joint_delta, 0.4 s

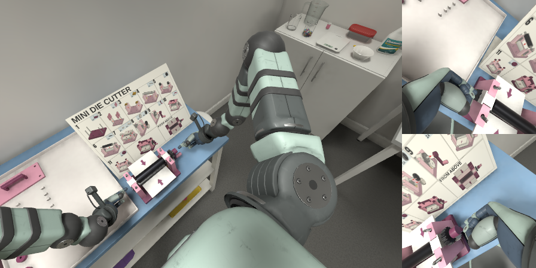R joints 110 45 -7 111 -34 9 33, 429 -258 82, 26 88 -39, 48 -47 -74, 0, tips 18 37 68, 15 39 104, 5 37 62, -9 34 56. L joints 106 -3 19 116 -4 41 81, 434 -4 84, 24 -86 -46, -49 -51 70, 0, tips 18 -36 68, 15 -37 104, 5 -36 63, -9 -34 56. Torso joints 839. Base. Head -45 56. Camera 105 -52 740, 39 -39 -83, -71 -71 0

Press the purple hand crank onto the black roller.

R498487511514509523503500t501500500i500501500m500500500r500500500 L497489516493522498522500t500500500i500498500m500500500r500500500 B500500500
